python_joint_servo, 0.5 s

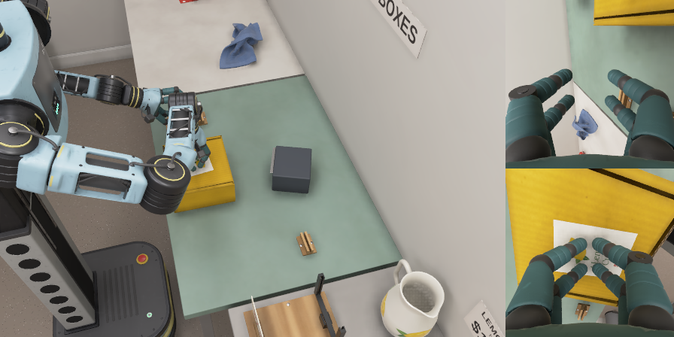R joints 65 16 -95 92 64 -80 -115, 402 5 101, 2 0 -100, -97 -25 -2, 5, tips 18 -11 132, 19 11 131, -19 11 132, -19 -11 132. L joints -33 25 -22 133 -32 -44 47, 404 174 151, 87 -3 -50, -50 1 -87, 40, tips 18 28 131, 19 -28 131, -19 -28 131, -19 28 131. Torso joints 833. Base. Camera 349 -856 1107, 16 61 -78, 97 -26 0
right.servo_j([1.141, 0.274, -1.652, 1.603, 1.125, -1.391, -2.007])
right.gripper.move(0.005)
right.move_thumb(0.018, -0.011, 0.132)
right.move_index(0.019, 0.011, 0.131)
right.move_middle(-0.019, 0.011, 0.132)
right.move_ring(-0.019, -0.011, 0.132)
left.servo_j([-0.584, 0.438, -0.384, 2.325, -0.565, -0.762, 0.824])
left.gripper.move(0.040)
left.move_thumb(0.018, 0.028, 0.131)
left.move_index(0.019, -0.028, 0.131)
left.move_middle(-0.019, -0.028, 0.131)
left.move_ring(-0.019, 0.028, 0.131)
torso.move(0.833)
base.move(0.000, 0.000, 0.000)

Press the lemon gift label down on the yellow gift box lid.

right.servo_j([1.128, 0.267, -1.659, 1.584, 1.117, -1.377, -2.014])
right.move_thumb(0.019, -0.011, 0.131)
right.move_ring(-0.019, -0.011, 0.131)
left.servo_j([-0.578, 0.438, -0.384, 2.321, -0.560, -0.764, 0.822])
